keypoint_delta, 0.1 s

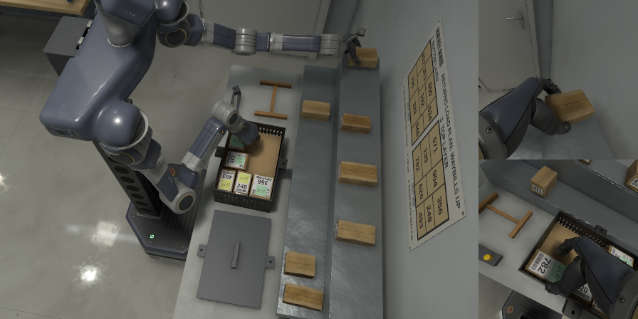R 11 1178 748, -28 90 32, 94 33 -11, 67, tips 15 6 125, 23 88 125, 6 88 125, -10 40 66, -21 39 60. L 467 1089 1057, 65 76 -6, -8 -1 -100, 65, tips 15 -6 125, 24 -86 126, 6 -86 125, -10 -41 57, -22 -41 52. Base. Camera 1312, 0 88 47, 100 0 0

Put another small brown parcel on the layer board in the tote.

R505478490506500506497497507t500500500i500500500m500500500r500500500l500500500 L486481498501496509502498479t501485500i500508500m500507499r500500500l500500499 B500500500
